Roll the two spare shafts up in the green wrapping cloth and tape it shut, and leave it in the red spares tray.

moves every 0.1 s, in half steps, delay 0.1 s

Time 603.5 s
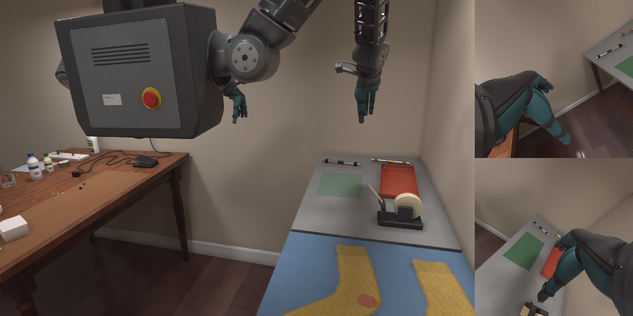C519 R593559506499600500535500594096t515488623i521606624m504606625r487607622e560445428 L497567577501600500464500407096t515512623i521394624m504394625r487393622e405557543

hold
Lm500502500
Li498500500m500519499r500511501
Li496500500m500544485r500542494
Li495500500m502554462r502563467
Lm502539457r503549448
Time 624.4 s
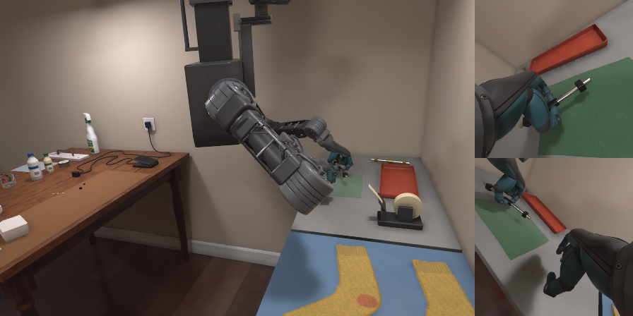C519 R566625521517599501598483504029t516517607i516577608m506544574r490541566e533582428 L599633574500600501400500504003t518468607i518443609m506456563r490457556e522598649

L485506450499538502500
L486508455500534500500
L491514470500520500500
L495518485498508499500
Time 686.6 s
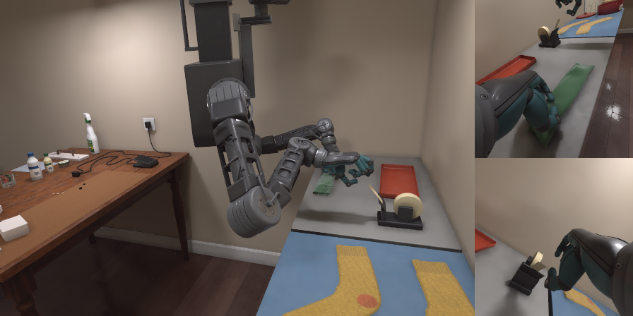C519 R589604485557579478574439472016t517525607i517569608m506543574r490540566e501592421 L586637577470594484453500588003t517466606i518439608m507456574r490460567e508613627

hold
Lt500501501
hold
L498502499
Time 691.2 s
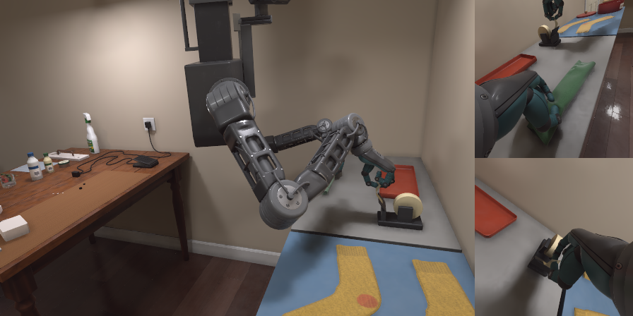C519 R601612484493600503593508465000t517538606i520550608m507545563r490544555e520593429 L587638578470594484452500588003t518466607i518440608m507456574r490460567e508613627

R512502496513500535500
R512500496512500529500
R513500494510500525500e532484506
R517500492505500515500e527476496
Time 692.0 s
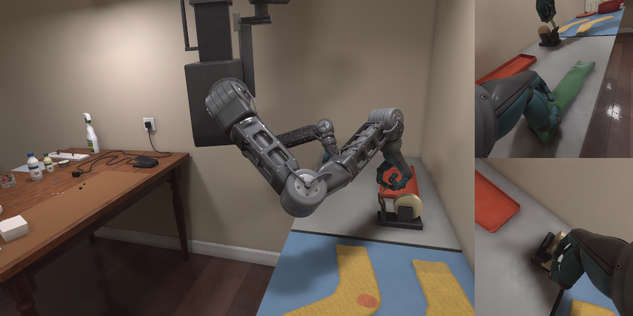C519 R606612482462591514586541468000t517539606i520550608m507545563r490544555e532588433 L587638578470594484452500588004t518467606i518439608m507456574r490460567e508613627

R510472495e514480493
R506460499499500497500e515466481 Li500501500
R500452504499502494500e517460477
R491460525e518464483
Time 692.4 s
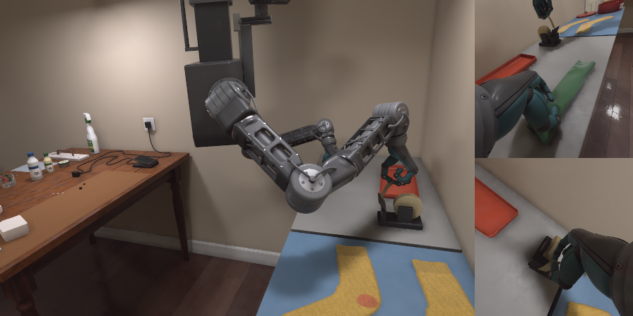C519 R609607481463592514586540468000t517539606i520550608m507545563r490544555e535584432 L587638578470594484452500588004t517467606i518439608m507456574r490460567e508613627

R479474548499502497500e520466491
R471488572500504500500e525466497
R465498584500504500500e532466506
R463504591500504500500e536466514
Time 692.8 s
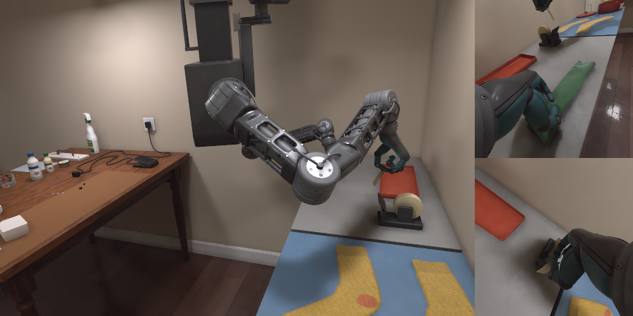C519 R605601490465593514586538466000t517539606i520550608m507545563r490544555e540576430 L587638578470594484452500588004t517467607i518440608m507456574r490460567e508613627

R462504592500506500500e540462519
R462504592e545460526
R462506592500504500500e547464535 Lt501500500
R468510591500504500500e546470543
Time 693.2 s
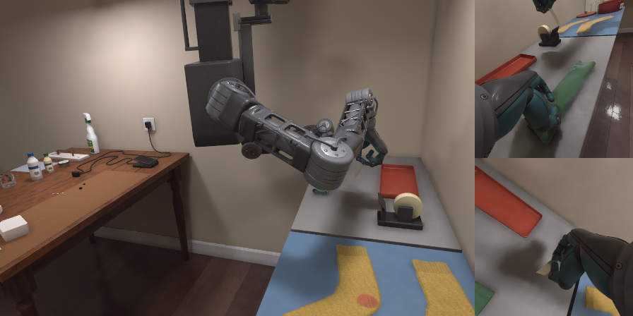C519 R597602510466593515585537463000t517539606i520550608m507545563r490544555e548569434 L587638578470594484452500588004t517467606i518440608m507456574r490460567e508613627

R478518590502504501500e543484556
R489526588e536500563 Li500499500
R496534585
R504540583
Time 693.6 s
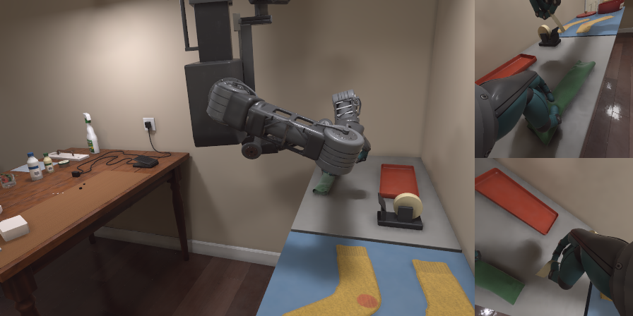C519 R592605529466592516584538461000t517539606i520550608m507545563r490544555e557565445 L587638578470594484452500588004t518467606i518440608m507456574r490460567e508613627

R508546581 Lt499500500
R509546579
R508546574
R506542561
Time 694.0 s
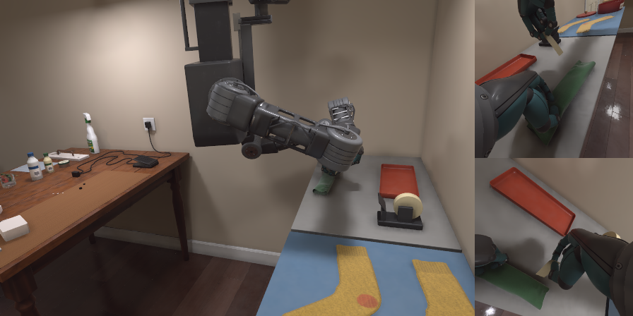C519 R593614546465592516584539461000t517538606i520550608m507545563r490544555e561570461 L587638578470594484452500588004t517466606i518439608m507456574r490460567e508613627

R505536551
R504528538e503504535
R503522528 Lt500501500
R503512518
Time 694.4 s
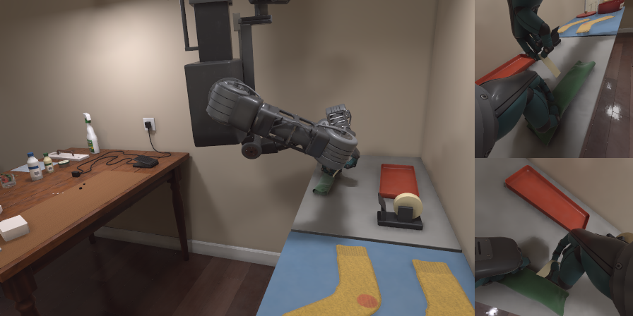C519 R594622557465592516584538461000t517538606i520550608m507545563r490544555e562572472 L587638578470594484452500588004t517466606i518439608m507456574r490460567e508613627

R501508510
R500504504
Li500501500
R500500500
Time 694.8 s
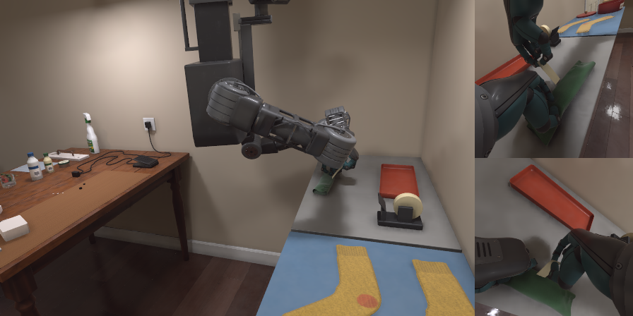C519 R595624560465592517584538461000t517538606i520550608m507545563r490544555e562572474 L587638578470594484452500588004t517467606i518439608m507456574r490460567e508613627

hold
Lt500500499
Li500499500
hold
Lt500500501
hold
R500500500497502493500
R501500498493504486500 Lt500500501
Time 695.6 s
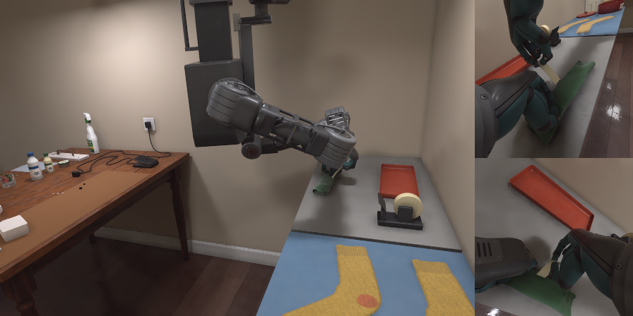C519 R595624560466592517584538461000t517538606i520550608m507545563r490544555e562573474 L587638578470594484452500588004t517467606i518439608m507456574r490460567e508613627

R500502500490506482500
R500502500489506481500
R499504502489506481500
R499504502491504485500
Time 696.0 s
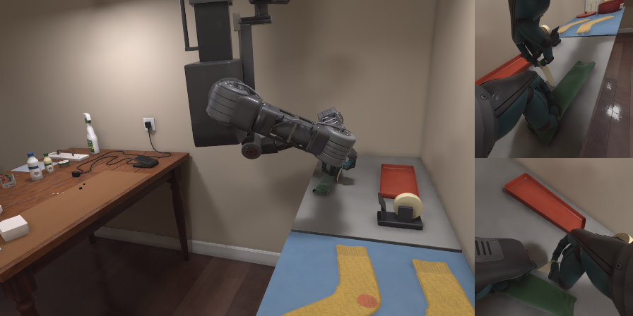C519 R595625560479597511586524455000t516538606i520550608m507545563r490544555e563572476 L587638578470594484452500588004t518466606i518439608m507456574r490460567e508613627

R497504501493504486500
R497504501494504487500 Lt500501501
R497506501495502490500
R497506501494500494500
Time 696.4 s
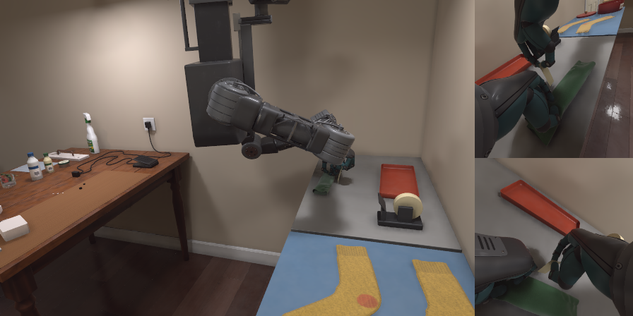C519 R595626560489599506587513452000t516538606i520550608m507545563r490544555e563572479 L587638578470594484452500588004t518466606i518439608m507456574r490460567e508613627

hold
hold
R500500500
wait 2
R491500504501506498500
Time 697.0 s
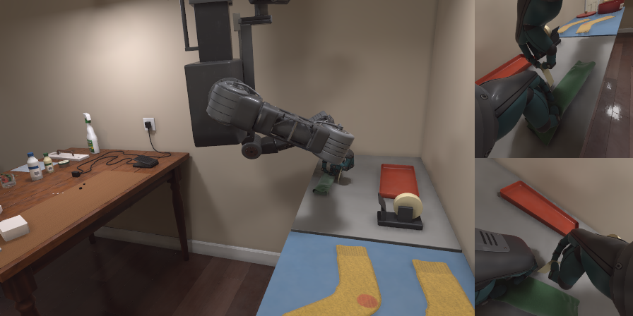C519 R595626560491599504587510452000t516538606i520550608m507545563r490544555e563572480 L587638578470594484452500588004t518467606i518439608m507456574r490460567e508613627

R480498509503512499500
R476498511502510501500
R480500509501506503500
R480502509502502504500e500500507
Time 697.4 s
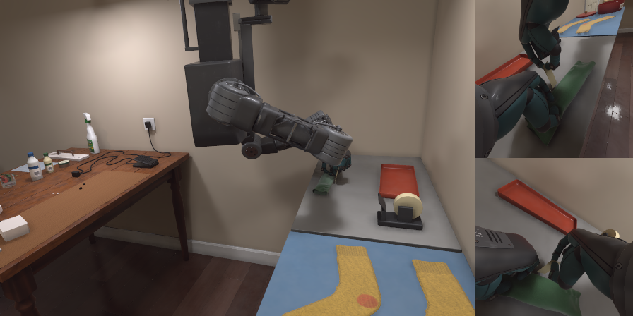C519 R592626561491599506584511447000t516538606i520550608m507545563r490544555e562573481 L587638578470594484452500588004t518467607i518439608m507456574r490460567e508613627

R480502509
R479504510501500503500
R476508511501500503500
R476510511
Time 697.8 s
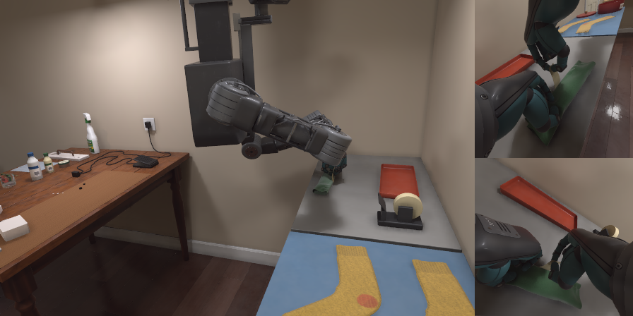C519 R588627563489599507583513446000t516538606i520550608m507545563r490544555e562574483 L587638578470594484452500588004t518467607i518439608m507456574r490460567e508613627

R476512511
R476514511
R476518511
R479520510
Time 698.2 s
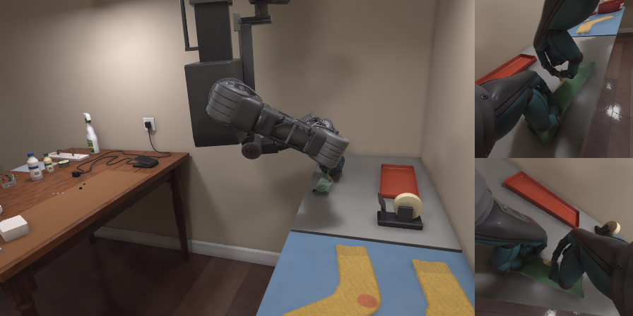C519 R583629565489599507583514446000t516538606i520550608m507545563r490544555e560576485 L587638578470594484452500588004t518467607i518439608m507456574r490460567e508613627

R483522508499500497500
R486522507497500493500
R487524506495500492500
R491522504
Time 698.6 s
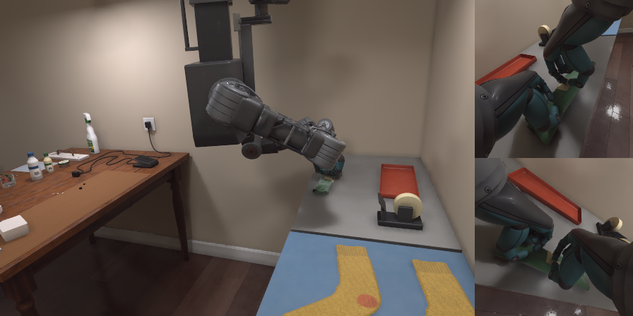C519 R579633567490599507583512446000t516538606i520550608m507545563r490544555e559579487 L587638578470594484452500588004t518467607i518439608m507456574r490460567e508613627

R496518502
Lt499501500
R498504499
hold
